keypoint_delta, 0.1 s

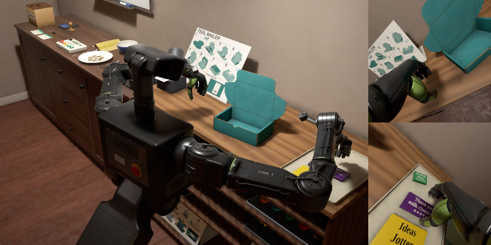R 529 818 1154, 0 100 -1, 74 0 67, 73, tips 15 3 124, 21 91 125, 4 91 125, -13 92 122, -27 92 108. L 52 743 1529, 0 100 0, -78 0 -63, 47, tips 15 -16 124, 21 -78 125, 4 -78 125, -13 -79 121, -27 -80 109. Base. Camera 878, 0 50 87, 100 1 0

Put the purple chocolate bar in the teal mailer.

R500505500497499496503499502t500500500i500500500m500499500r500500500l500500500 L500500500504500503497500497t500500500i500500500m500501500r500500500l500500500 B500500500
